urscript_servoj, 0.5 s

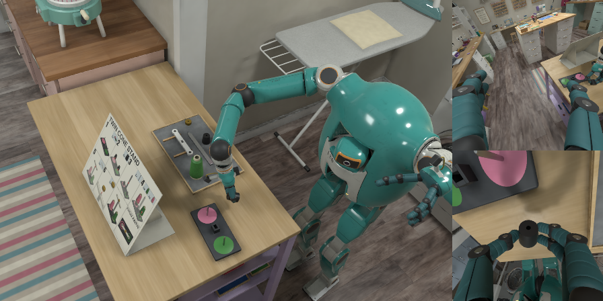R joints 67 49 -52 84 88 -90 157, 488 -174 869, -15 22 -96, -39 -91 -14, 26, tips 0 -21 145, 12 22 146, -12 22 146. L joints 32 87 45 137 -89 87 -64, 355 298 1314, 90 -24 -38, -35 -89 -28, 126, tips 0 75 145, 12 -74 147, -12 -74 147. Torso joints 478. Base. Camera 1137 537 2207, -43 -51 -75, -81 58 7
servoj([1.1643, 0.8531, -0.9154, 1.4613, 1.5350, -1.5730, 2.7336]) # right
rq_move(202) # right
set_thumb([0.000, -0.021, 0.145]) # right
set_index([0.012, 0.022, 0.146]) # right
set_middle([-0.012, 0.022, 0.146]) # right
servoj([0.5657, 1.5103, 0.7814, 2.3980, -1.5533, 1.5158, -1.1171]) # left
rq_move(0) # left
set_thumb([0.000, 0.075, 0.145]) # left
set_index([0.012, -0.074, 0.147]) # left
set_middle([-0.012, -0.074, 0.147]) # left
set_torso([0.478])
set_base([0.000, 0.000, 0.0000])

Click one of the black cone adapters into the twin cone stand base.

servoj([1.1418, 0.9385, -0.9269, 1.7168, 1.2778, -1.4280, 2.7682]) # right
rq_move(233) # right
set_thumb([0.000, -0.008, 0.140]) # right
set_index([0.012, 0.013, 0.144]) # right
set_middle([-0.012, 0.009, 0.142]) # right
set_base([0.000, 0.000, -0.0001])
